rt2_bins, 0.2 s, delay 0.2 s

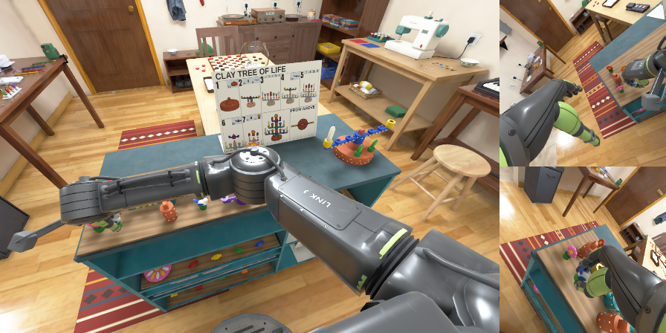R 455 242 58, 1 -1 -100, 90 44 0, 15, tips 15 31 125, 23 60 125, 6 63 125, -10 40 60, -21 40 54. L 377 399 265, 1 0 -100, -100 0 -1, 96, tips 15 12 123, 21 -106 124, 4 -106 125, -13 -107 122, -28 -104 102. Base. Camera 99 -20 534, 67 -21 -71, -30 -95 0

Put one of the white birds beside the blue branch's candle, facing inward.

0 133 88 144 128 127 123 254 128 129 127 128 128 128 128 127 127 128 128 128 128 128 128 128 128 128 128 128 128 0 128 128 128 128 128 128 128 128 128 128 128 128 128 128 128 128 128 128
